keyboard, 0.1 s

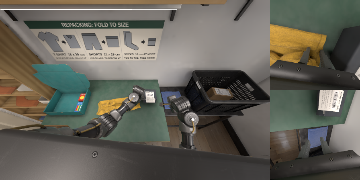R 266 628 319, 9 88 46, -27 -43 86, 35. L 18 752 407, -5 99 14, 99 3 10, 33. Base. Head 6 54. Camera 769, 0 81 58, 100 0 0

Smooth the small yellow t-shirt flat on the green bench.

L> x3
